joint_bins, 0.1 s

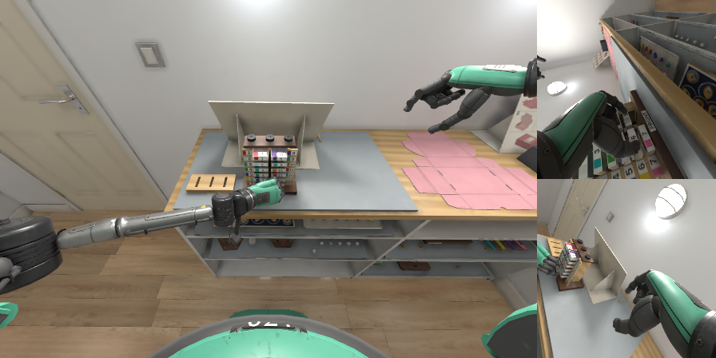R joints 24 102 -17 107 136 -42 -41, 473 -345 341, 28 22 -94, 72 60 35, 35, tips 15 12 124, 15 81 125, 7 44 74, -10 40 66, -21 39 60. L joints 53 43 -86 111 -7 -29 -1, 491 -2 71, 87 -3 -50, 3 100 -1, 38, tips 15 -11 124, 15 -84 125, 7 -43 74, -10 -40 66, -21 -39 60. Torso joints 337. Base. Head 0 45. Camera 100 0 543, 68 0 -74, 0 -100 0

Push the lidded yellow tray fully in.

127 127 130 128 127 128 129 94 128 128 128 128 128 128 128 128 128 128 128 128 128 128 128 129 127 128 126 129 129 128 101 128 128 128 128 128 128 128 128 128 128 128 128 128 128 128 128 128 128 128 128 128
